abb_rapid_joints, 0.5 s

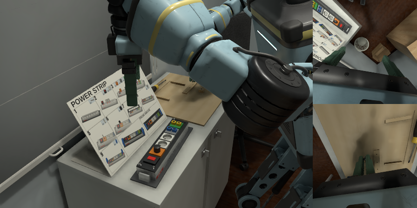R joints 63 97 -75 122 -102 63 -35, 285 -479 111, 0 0 -100, 90 -43 0, 8. L joints 123 40 -75 84 -80 115 -133, 509 263 459, 0 0 -100, 0 100 0, 110. Torso joints 473. Base. Camera 457 838 753, 1 -86 -51, -100 1 -2
T_ROB_R: MoveAbsJ [63.2,96.6,-75.3,122.2,-102.3,63.0,-35.4], vmax, fine, tool0;
T_ROB_R: g_MoveTo 7.9;
T_ROB_L: MoveAbsJ [122.6,40.4,-75.4,83.8,-80.2,115.0,-132.9], vmax, fine, tool0;
T_ROB_L: g_MoveTo 110.0;
Set_torso [473.4];
Set_base [0.0,0.0,0.0];

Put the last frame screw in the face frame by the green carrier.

T_ROB_R: MoveAbsJ [65.9,79.3,-72.3,130.7,-111.1,76.9,-12.0], vmax, fine, tool0;
T_ROB_R: g_MoveTo 0.0;
T_ROB_L: MoveAbsJ [122.9,40.4,-75.3,83.8,-80.1,115.1,-132.8], vmax, fine, tool0;
Set_torso [472.2];
Set_base [-0.1,0.0,0.0];
